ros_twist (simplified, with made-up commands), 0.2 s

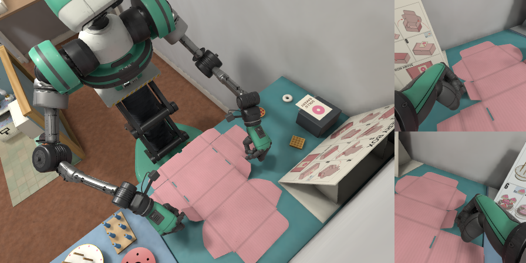R 626 -163 807, 0 42 -91, 100 0 0, 0, tips 20 43 81, 19 39 121, 6 43 74, -10 40 66, -22 39 60. L 626 154 807, 1 -41 -91, -100 -1 -1, 0, tips 21 -44 80, 20 -35 118, 6 -44 74, -10 -40 66, -22 -38 59. Camera 921 -144 1633, -53 23 -82, 60 78 -17

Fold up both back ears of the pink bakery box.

right_twist: {linear: {x: -0.004, y: 0.092, z: 0.038}, angular: {x: 0.17, y: 0.04, z: 0.01}}
right_gripper: {position: 0.000}
right_thumb: {thumb_x: 0.000, thumb_y: 0.000, thumb_z: 0.000}
right_index: {index_x: -0.006, index_y: 0.019, index_z: 0.002}
right_middle: {middle_x: 0.000, middle_y: 0.000, middle_z: 0.000}
right_ring: {ring_x: 0.000, ring_y: 0.000, ring_z: 0.000}
right_little: {little_x: 0.000, little_y: 0.000, little_z: 0.000}
left_twist: {linear: {x: -0.002, y: -0.090, z: 0.040}, angular: {x: -0.18, y: 0.02, z: 0.00}}
left_gripper: {position: 0.000}
left_thumb: {thumb_x: 0.000, thumb_y: 0.000, thumb_z: 0.000}
left_index: {index_x: -0.004, index_y: -0.004, index_z: 0.005}
left_middle: {middle_x: 0.000, middle_y: 0.000, middle_z: 0.000}
left_ring: {ring_x: 0.000, ring_y: 0.000, ring_z: 0.000}
left_little: {little_x: 0.000, little_y: 0.000, little_z: 0.000}
